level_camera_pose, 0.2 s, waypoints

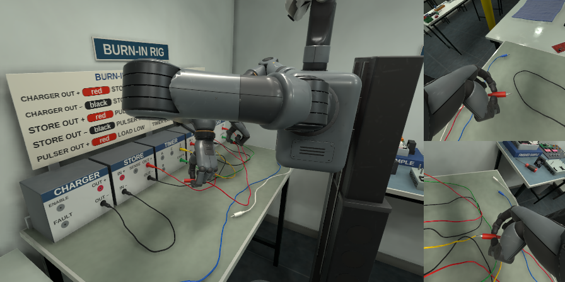R 99 357 977, -39 90 19, 92 36 16, 1, tips 17 32 107, 25 54 108, 6 45 63, -14 43 57. L -58 355 624, -37 92 11, -44 -28 85, 0, tips 16 -35 107, 25 -56 109, 6 -45 64, -14 -43 56. Base. Camera 495, 0 33 94, 100 0 0
R525589494461590519592536516001t500500500i500500500m500500500r500500500 L485589406463592511456472585000t500500500i500500500m500500500r500500500 B500500500

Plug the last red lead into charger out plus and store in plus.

R521589486458590516590538519000t502507498i499493496r500499500 L479586404464592516463470588000t502493497i500506497
